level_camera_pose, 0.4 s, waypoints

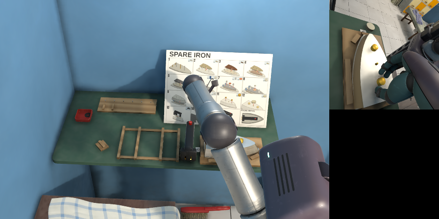R 198 1095 1042, 0 100 0, 78 0 -63, 26, tips 15 26 124, 24 67 125, 7 67 125, -10 40 63, -21 38 57. Base. Camera 2014, 0 67 74, 100 0 0
R550774510500600500578500437026t500500500i500500500m500500500r500500500l500500500 B500500500

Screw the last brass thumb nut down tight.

R549774510500600500599500516026m499500500r500500502l500501502
